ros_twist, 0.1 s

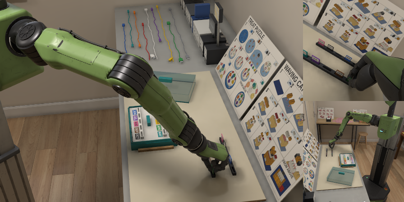R 370 -588 859, 7 7 -99, 77 -64 0, 0, tips 15 39 124, 24 52 126, 6 53 125, -10 40 63. Base. Camera -444 -1164 1789, 58 60 -55, 70 -71 -5

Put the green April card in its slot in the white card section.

twist: {linear: {x: 0.005, y: -0.006, z: 0.028}, angular: {x: 0.00, y: 0.00, z: 0.00}}
gripper: {position: 0.000}
thumb: {thumb_x: 0.000, thumb_y: 0.000, thumb_z: 0.000}
index: {index_x: 0.000, index_y: 0.000, index_z: 0.000}
middle: {middle_x: 0.000, middle_y: 0.000, middle_z: 0.000}
ring: {ring_x: 0.000, ring_y: 0.000, ring_z: -0.010}
cmd_vel: {linear: {x: 0.000, y: 0.000}, angular: {z: 0.00}}
